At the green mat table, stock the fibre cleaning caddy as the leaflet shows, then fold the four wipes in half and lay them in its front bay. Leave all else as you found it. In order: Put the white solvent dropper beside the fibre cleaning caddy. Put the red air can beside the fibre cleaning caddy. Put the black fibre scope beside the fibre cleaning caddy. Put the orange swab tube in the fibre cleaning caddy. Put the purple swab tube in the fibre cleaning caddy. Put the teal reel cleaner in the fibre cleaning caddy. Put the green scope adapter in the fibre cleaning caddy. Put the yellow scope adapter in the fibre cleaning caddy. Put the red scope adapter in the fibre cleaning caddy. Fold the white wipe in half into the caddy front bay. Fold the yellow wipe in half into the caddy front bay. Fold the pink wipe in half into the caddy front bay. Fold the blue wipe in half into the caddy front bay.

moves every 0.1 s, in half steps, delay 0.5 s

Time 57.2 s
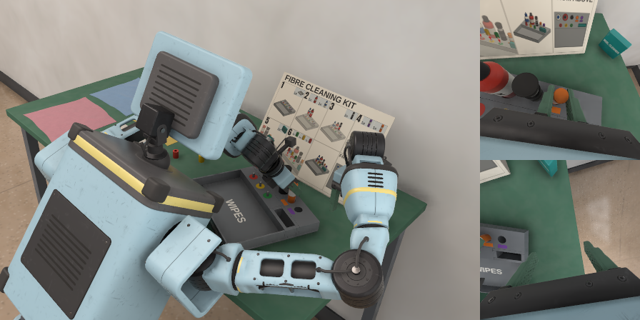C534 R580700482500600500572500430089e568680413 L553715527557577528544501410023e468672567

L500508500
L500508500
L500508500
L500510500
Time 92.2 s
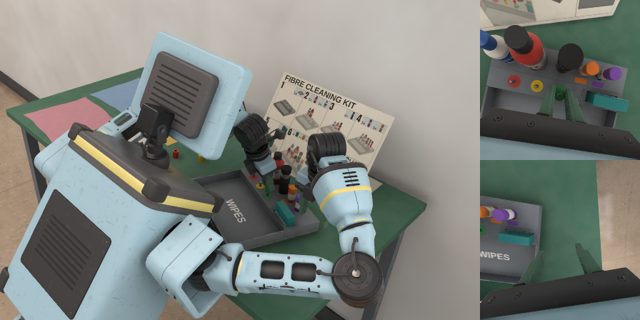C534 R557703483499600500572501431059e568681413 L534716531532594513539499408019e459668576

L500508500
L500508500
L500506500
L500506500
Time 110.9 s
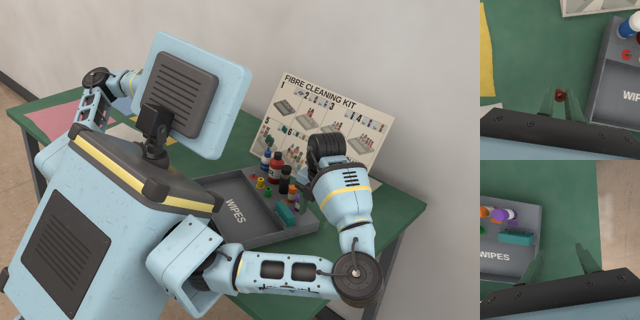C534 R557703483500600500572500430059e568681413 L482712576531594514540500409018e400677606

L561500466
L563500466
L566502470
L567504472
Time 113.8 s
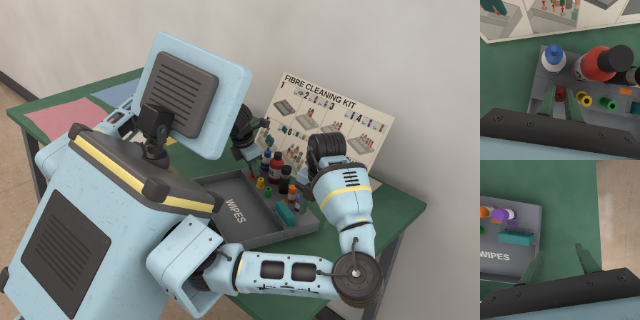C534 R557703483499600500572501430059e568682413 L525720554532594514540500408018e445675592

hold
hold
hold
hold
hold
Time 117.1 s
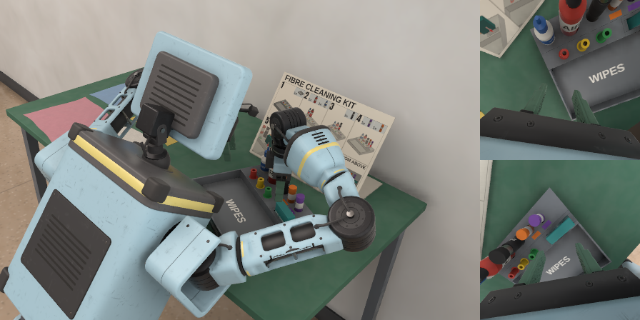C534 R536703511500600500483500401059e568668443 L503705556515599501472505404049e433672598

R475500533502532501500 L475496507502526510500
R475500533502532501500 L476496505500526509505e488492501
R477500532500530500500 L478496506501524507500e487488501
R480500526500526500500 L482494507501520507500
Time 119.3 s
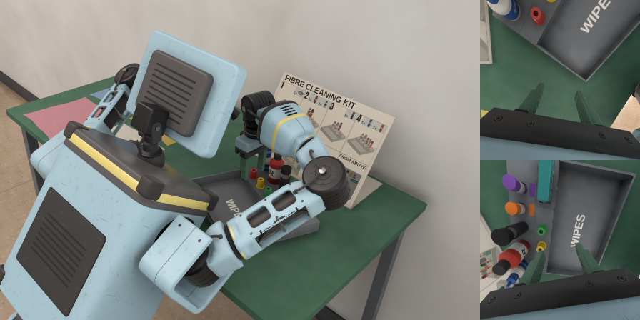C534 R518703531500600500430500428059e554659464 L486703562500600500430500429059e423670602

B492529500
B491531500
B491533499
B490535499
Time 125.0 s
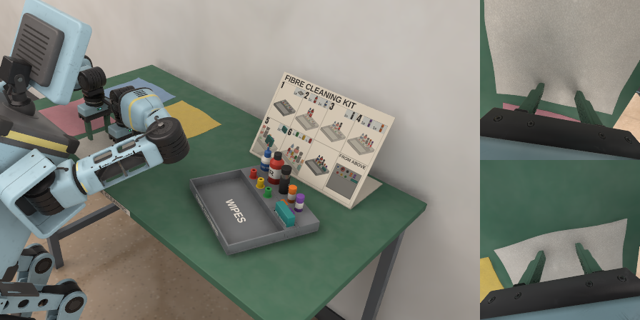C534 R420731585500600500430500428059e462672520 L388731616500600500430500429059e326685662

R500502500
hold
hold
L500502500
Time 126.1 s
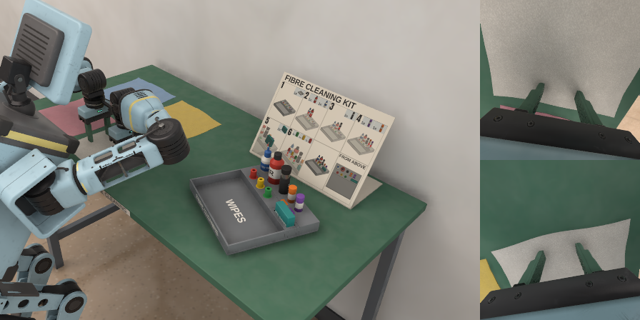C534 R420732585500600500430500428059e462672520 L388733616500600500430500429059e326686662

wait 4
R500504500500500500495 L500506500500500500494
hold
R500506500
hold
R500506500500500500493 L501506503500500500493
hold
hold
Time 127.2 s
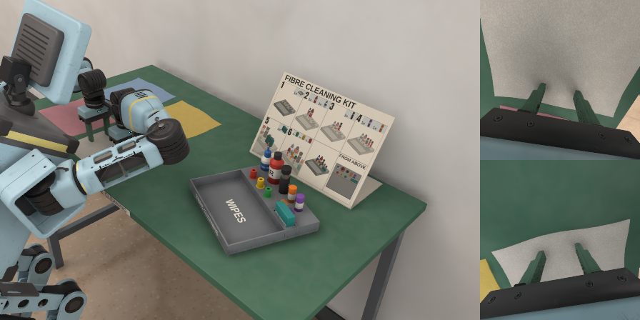C534 R420732585500600500430500428055e462673520 L388733615500600500430500429054e326686662

hold
R502506501500500500493 L502506501502500501493
hold
hold
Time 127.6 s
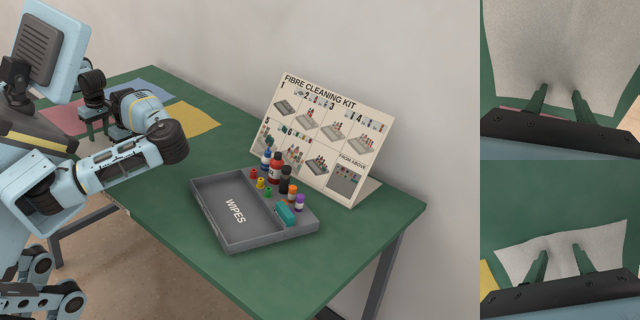C534 R419732585500600500430500428048e462673520 L388733616500600499430500429048e326686662

hold
R502506501501500498493 L501506503500498500494
hold
R502504501500500500500 L501506503500500500500
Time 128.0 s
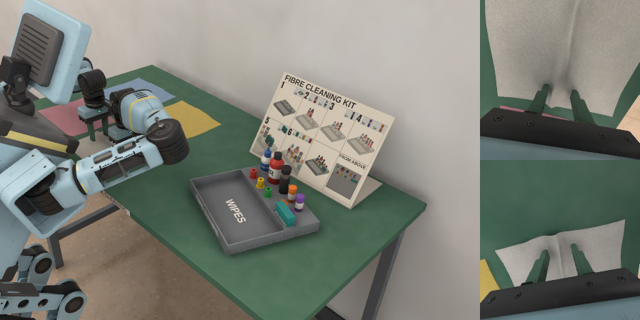C534 R419732585500600500430500428042e462673520 L388733615500600500430500429042e327686662

hold
R502506501500500500494 L500508500500500500493
L500506500
hold
hold
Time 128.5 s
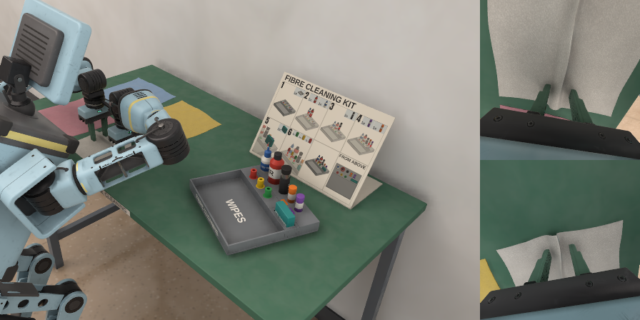C534 R419732584500600500430500428036e462672520 L388733616500600500430500428037e327686662

R502506501500500500493 L501506503500500500493
hold
hold
hold
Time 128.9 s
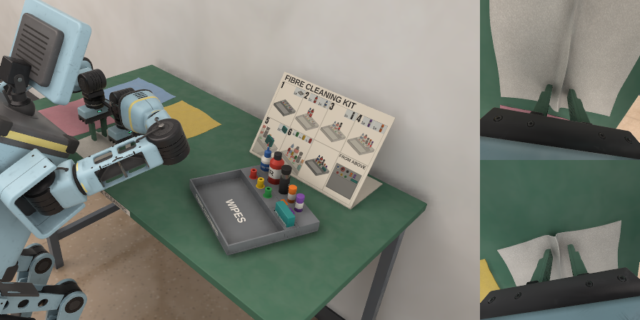C534 R419732584500600500430500428031e462673520 L388733615500600500430500429031e327686662

R504506502501500498493 L500508500500500500493
hold
L501506503
hold
R503506503500500500493 L501506503500500500493
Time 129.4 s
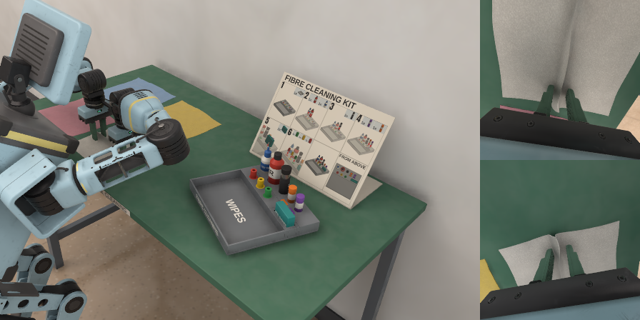C534 R419732584500600500430500428025e462673520 L388733616500600500430500429024e326686662

hold
L500508500
hold
R502506501500500500495 L500506500501500503496
hold
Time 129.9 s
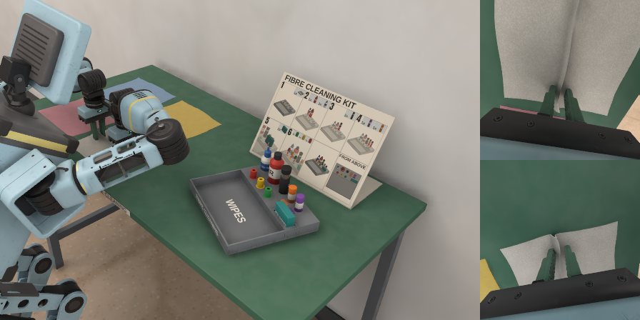C534 R419732584500600500430500428014e462673520 L388733616500600500430500429013e326686662

L501506503500500500500
hold
L502506501500500500495
hold
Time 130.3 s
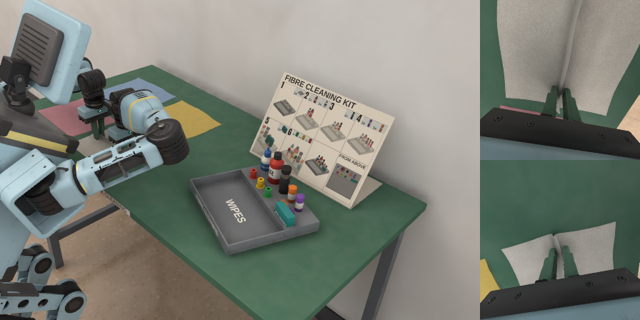C534 R419732584500600500430500428007e462673520 L388733615500600500430500429008e326686662

L500508500
hold
L500506500
hold
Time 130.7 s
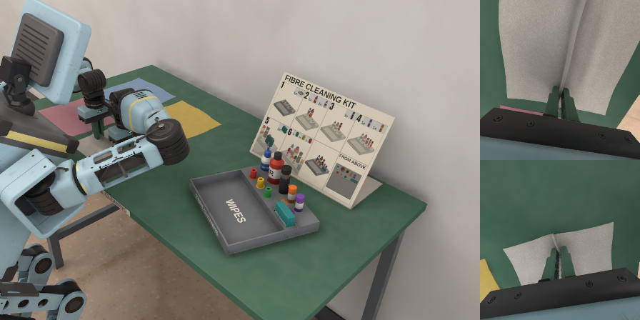C534 R419732584500600500430500428006e462673520 L388733616500600500430500429002e326686662

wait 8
L500508500
hold
L500506500
hold
hold
hold
hold
hold
hold
L500508500
hold
L500506500
hold
hold
hold
hold
hold
hold
L500508500
hold
L500506500
hold
hold
hold
hold
hold
hold
L500508500
hold
L500506500
hold
hold
hold
hold
hold
hold
hold
L500508500
hold
hold
hold
hold
hold
hold
hold
R502502501 L500504500
R502500501 L500502500
R502500501501500498495
hold
hold
hold
hold
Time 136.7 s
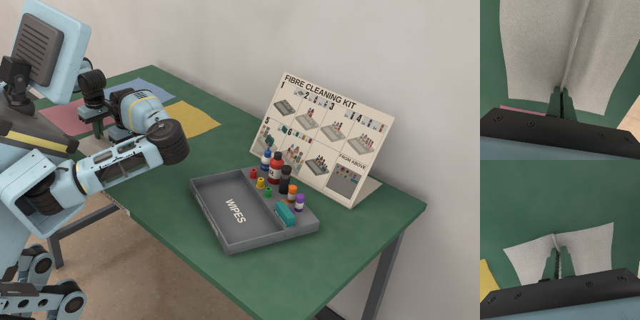C534 R419732584500600500430500428006e462673520 L388733616500600500430500429002e327686662

R500490500 L500492500
R500478500 L500480500
R500464500 L500464500
R500452500 L500452500
R502446501 L500446500
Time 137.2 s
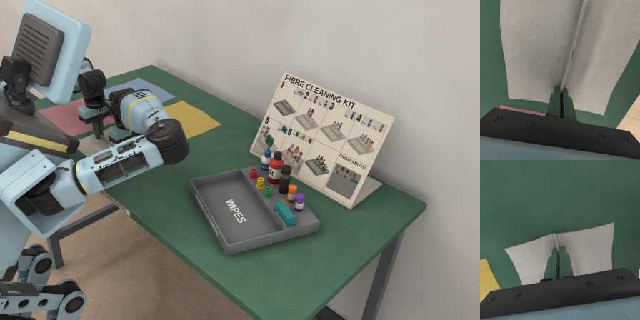C534 R420732585500600500430500428002e462672520 L388733616500600500430500429002e327686662

R500448500 L500446500
R500450500 L500448500
R500448500e489472495 L500448500e500468491
R500448500e488472497 L502448501
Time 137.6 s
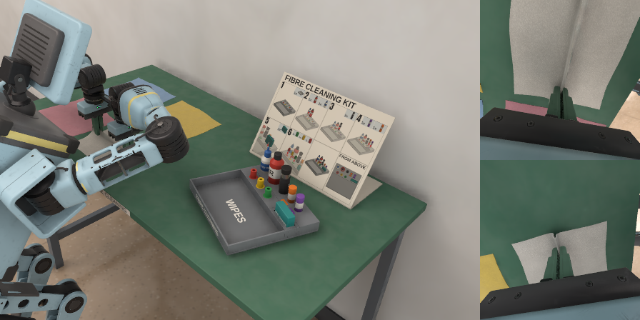C534 R420726585500600500430501428002e462671519 L388727616500600500430500429002e327684662

R501448503e490478498 L501448503
R508450508e488480501 L508452508
R515456515e489484506 L513456515
R523464523e491488511 L523464523e503472488
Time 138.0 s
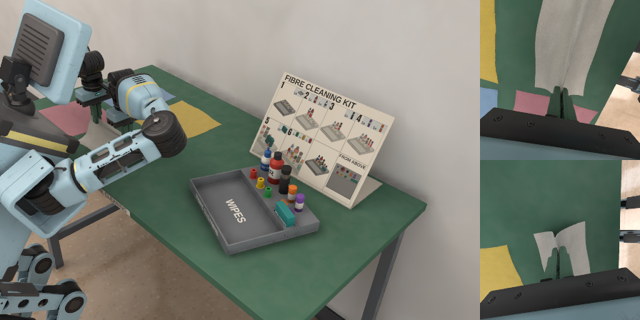C534 R420715585500600500430500428002e460666518 L388715616500600500430500429002e327679660

R529474528 L528472530e502466486
R536480533 L533480534e507478488
R537484536 L534484537
R537486536 L536484538
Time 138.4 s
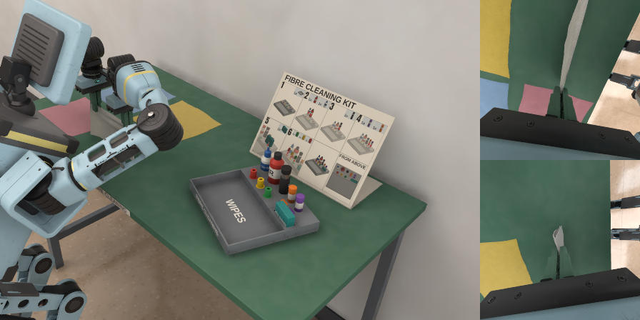C534 R421703586500600500430500428002e457661518 L389704617500600500430500429002e327672658

R535488535 L535486535
R532486531 L531488533
R529488528 L528488530
R523492521 L521490522
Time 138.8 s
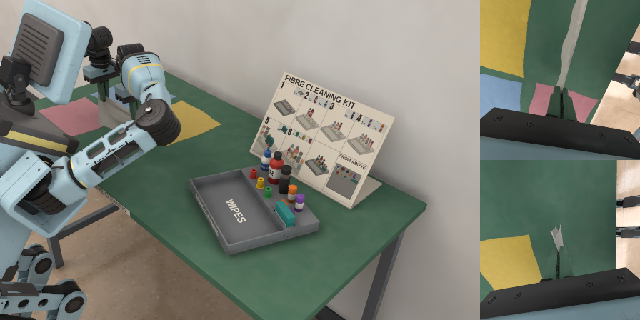C534 R428697593500600500430500428002e455659522 L397698624500600500430500429002e330667655

R515494515 L513494515
R508496508500502500500
L501500503
hold
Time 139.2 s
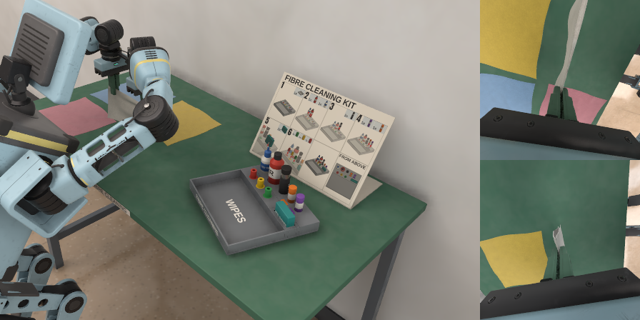C534 R435694600500600500430500428002e453659527 L404695632500600500430500429002e334666653

hold
hold
hold
hold
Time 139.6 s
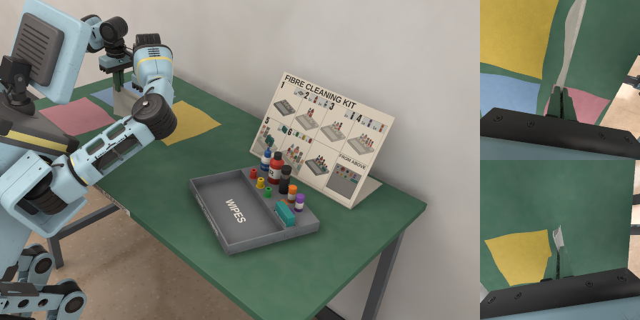C534 R437693603500600500430500429002e452660529 L405694634500600500430500429002e335666652

hold
hold
hold
hold
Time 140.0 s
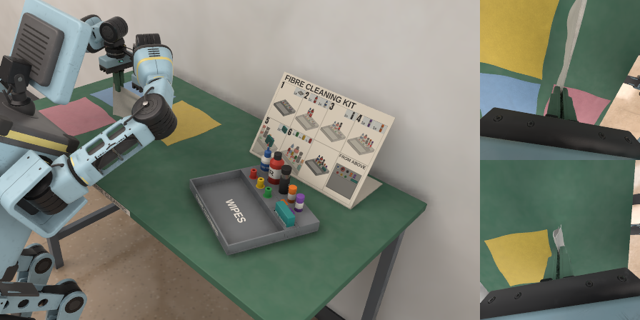C534 R437693603500600500430500429002e452660529 L405694634500600500430500429002e335666652

B500499499
B501497498
B502493495
B503489492
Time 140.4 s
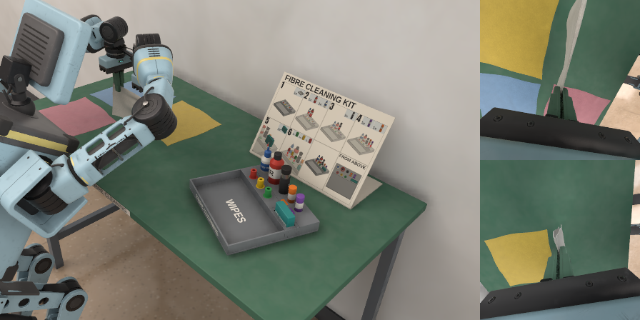C534 R437693603500600500430500429002e452660529 L405694634500600500430500429002e335666652

B503485490
B504481488
B505478485
B506475482
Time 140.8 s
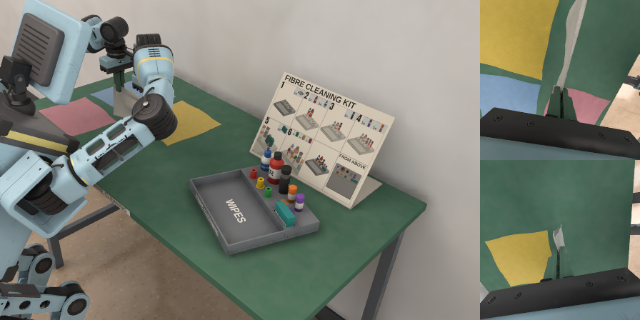C534 R439693601500600500429500429002e454660528 L407694632500600500429500429002e338666651

B506472481
B507469479
B507467478
B507465476
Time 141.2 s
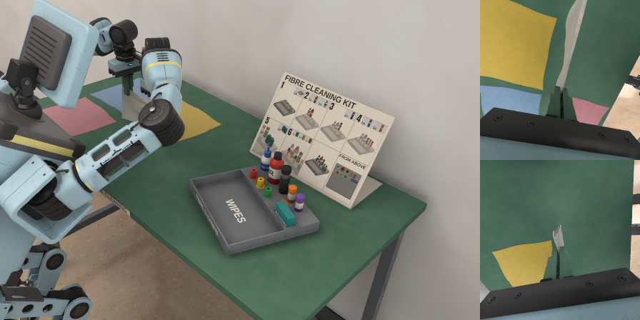C534 R447693594500600500427500432002e458660521 L416694626500600500427500432002e345666648

B508464475
B508463474
B508462474
B508462474
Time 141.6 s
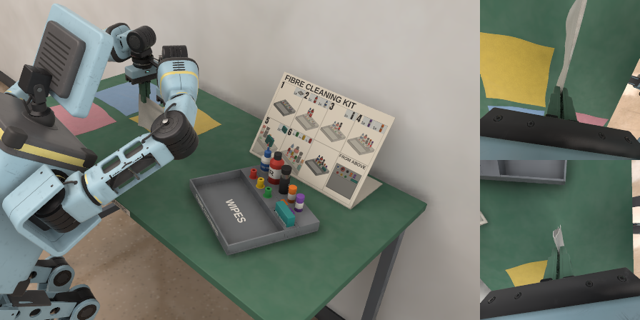C534 R462693579500600500423500436002e468660507 L433694613500600500423500436002e363666640

R498500499 B508462474
B508463475
B508463475
B508465476
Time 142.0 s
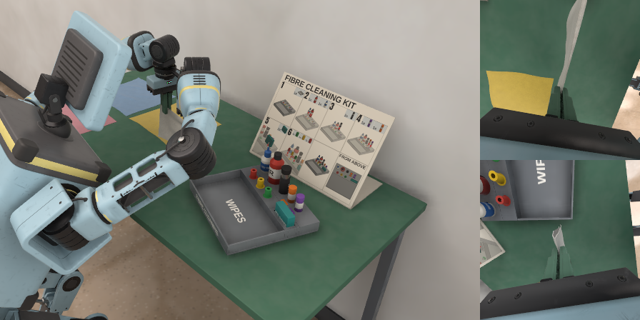C534 R482694557500600500418500443002e483660482 L456694593500600500418500443002e391666624

B507467477
B507469478
B506471480
B506474483
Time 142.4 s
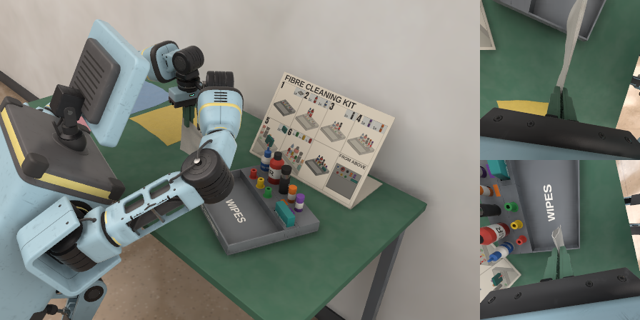C534 R498694535500600500414500450002e493660460 L475694573500600500414500450002e412666609

B505477485
B504481486
B504485489
B503488492
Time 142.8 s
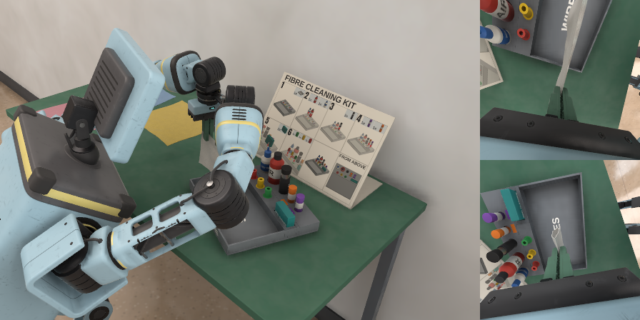C534 R510694515500600500410500456002e500660441 L490694555500600500410500456002e430666595

B502492494
B501495497
hold
hold
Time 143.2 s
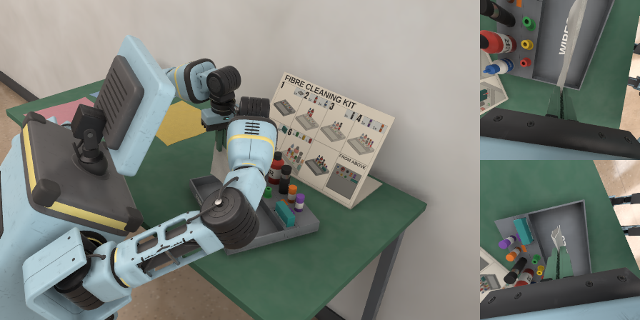C534 R516694504500600500409500459002e503660431 L498694544500600500409500459002e438666588

hold
hold
hold
hold
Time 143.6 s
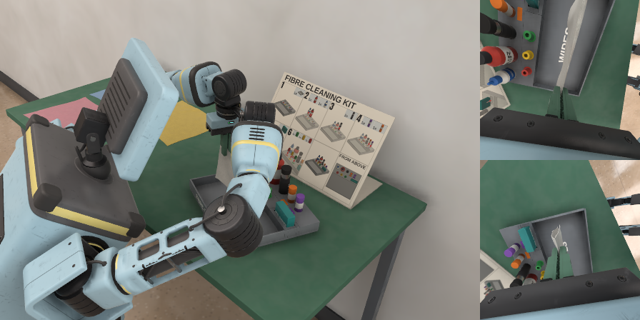C534 R519694499500600500408500460002e505660426 L501694540500600500408500460002e443666583

hold
R500500500
hold
R502500501 L502500501
R507502503 L507502503
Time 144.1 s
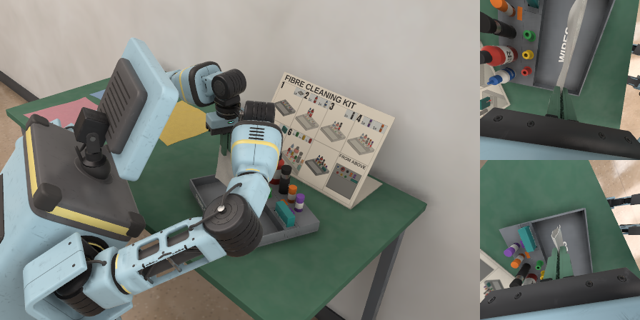C534 R519694499500600500408500460002e505660426 L501694540500600500408500460002e443666584

R515504506 L514504508
R521506511 L521506511
R525508513 L525506513
R525506513 L525506513
R525506513 L526506511
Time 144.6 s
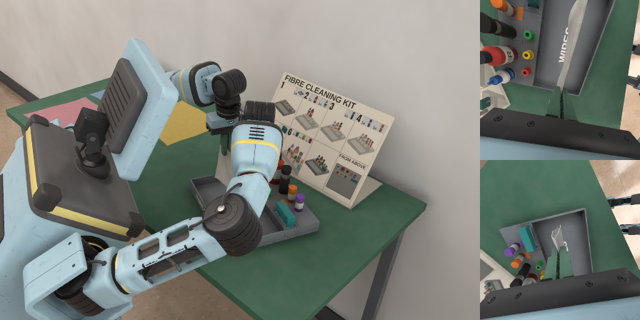C534 R519694500500600500408500460002e505660426 L501694540500600500408500460002e443666584

R525508513 L526506511
R526510511 L525508513
R523512512 L525512513
R521516511 L522516510
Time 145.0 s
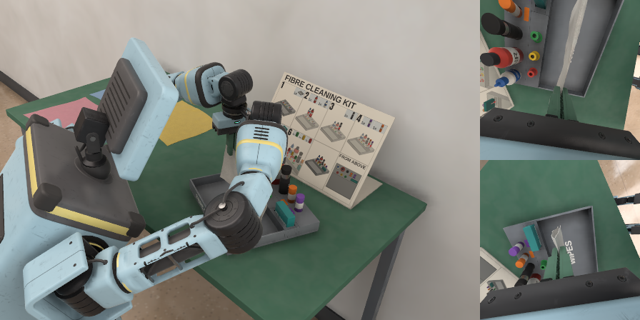C534 R524695502500600500408500460002e505661429 L506695543500600500408500460002e444667582

R518522510 L518520508
R513526506 L515524506
R509526504 L509526504
R504526502502500496500 L504528502502500496500e495506511
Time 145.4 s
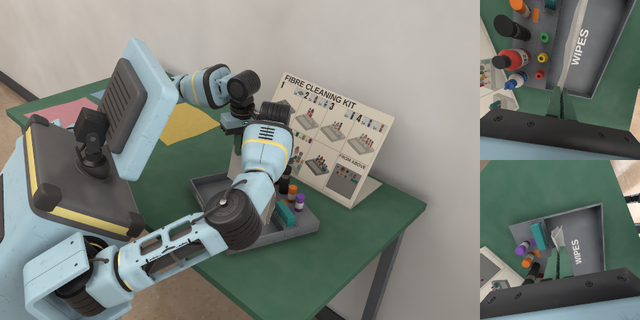C534 R529697505500600500408500460002e505663434 L512698546500600500408500460002e447669579

R498526499503500493500 L497528501503500493500
R491524496505500489500 L493522497503500488500
R485520494506500485500 L487520494505500485500
R482516492507500484500 L482518492506500485500
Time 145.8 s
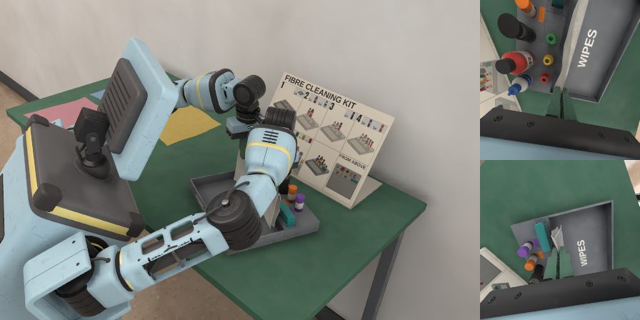C534 R533702507500600500408500460002e506666436 L515703547500600500408500460002e449672579

R482514492506500485500 L482516492506500485500
R482516492506500485500 L484516493506500485500
R484518493506500485500e500496470 L484518493506500485500
R482518492506500487500e499494473 L482518492506500487500
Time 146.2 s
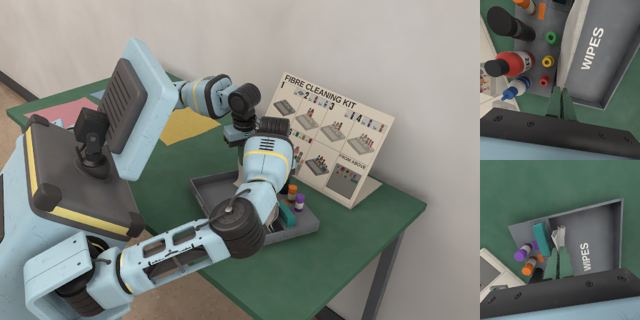C534 R531707506507600503409507460002e508667432 L514708547507600503408507460002e447673582

R482516492506500487500 L482516492506500487500
R482516492506500487500 L482516492506500487500
R484516493507500488500 L481518494506500487500
R483516495506500487500 L484518493506500487500
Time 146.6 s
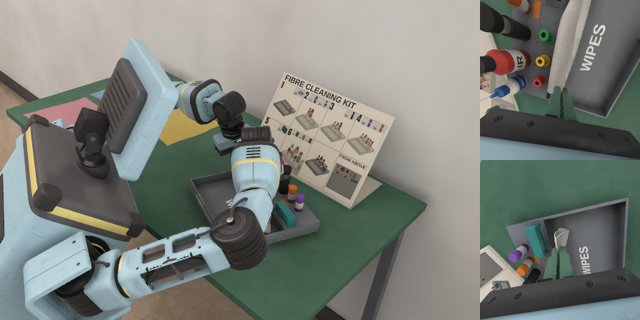C534 R527712504520598508411522461002e508666423 L510712545520598509410521461002e442674589

R482516492506500487500 L484518493506500487500
R482516492506500487500 L482516492506500487500
R482518492506500487500 L482516492506500487500
R482518492505500489500 L482516492505500489500
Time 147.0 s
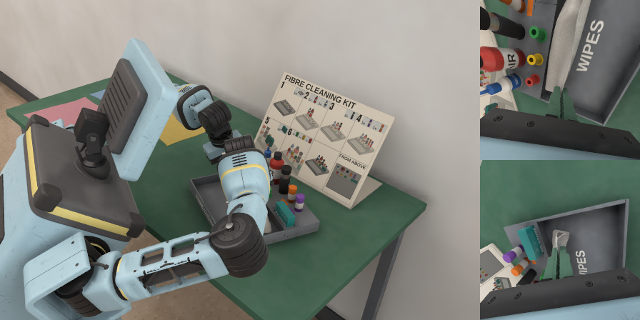C534 R523715503530595513413532462002e508666418 L506716543529595513413532462002e438676593

R482516492504500491500 L482518492504500491500
R482516492504500491500 L482518492504500491500e493498506
R482516492504500491500 L479518493504500491500
R482518492504500491500 L480516491504500491500
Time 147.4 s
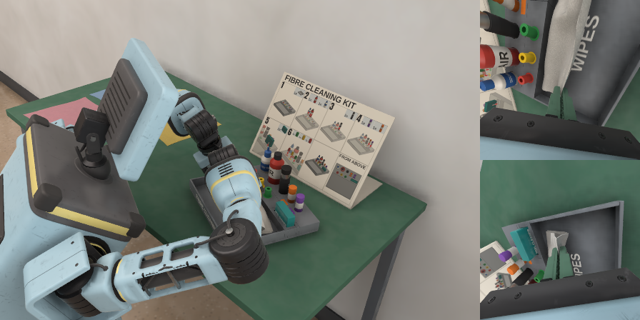C534 R519719501539591517417542464002e508666415 L502719541539591517417542464002e436677595

R480518491504500491500 L482518492504500491500
R482516492503500493500 L484516493503500493500
R484514493503500493500 L484514493503500493500
R485512494502500495500e499498502 L485512494502500495500
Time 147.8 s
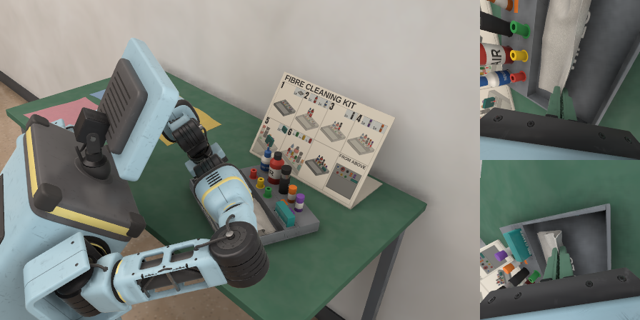C534 R515722499545587520420550465002e509667413 L498723540546587520420550465002e435677597

R489510495502500496500e498496505 L489510495502500496500
hold
R498502499501500498500 L498502499501500498500
L500500500
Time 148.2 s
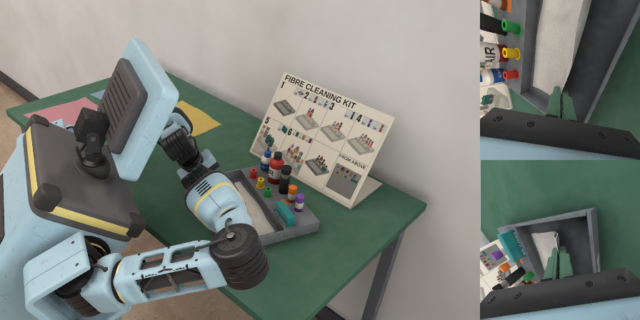C534 R512725498550584522423555467002e509667413 L494726538550584521423555467002e435678597

hold
hold
R500498500501500498500 L500498500502500496500
R500496500502500495500 L500496500502500495500
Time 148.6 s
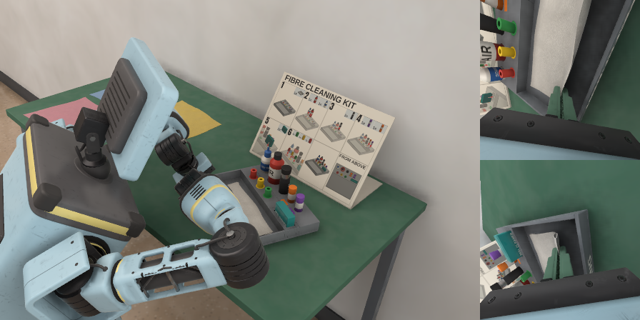C534 R510727497552582523425557468002e509667413 L492728537552582522425557467002e435679597

R498494499504500491500 L498494499506500492500
R497492501506500487500 L496492498507500488500
R496492498505498485500 L496492498506500487500
R496492498505500485500e505508504 L497494501506500487500
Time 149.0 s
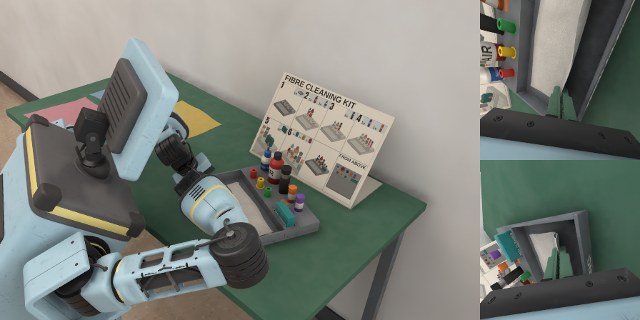C534 R510727497553582523425558468002e509667413 L492728537553582523425558467002e435679597

R496492498506500487500e505512504 L497494501506498485500
R498492499506500487500e505512504 L496492498506500485500
R498492499506500487500 L498492499506500487500
R498494499505500489500 L498494499505500489500
